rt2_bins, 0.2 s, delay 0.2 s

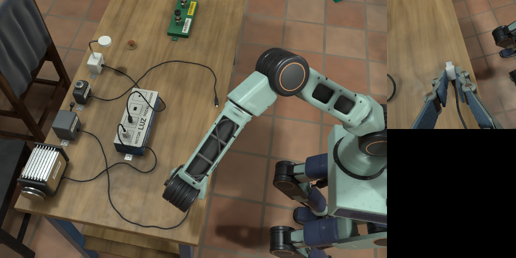R 498 115 44, -2 -57 -82, -100 3 0, 17. Base. Camera 412 605 1107, 10 -52 -85, -99 -17 -1

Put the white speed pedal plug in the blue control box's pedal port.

0 136 120 140 149 127 109 255 128 128 128
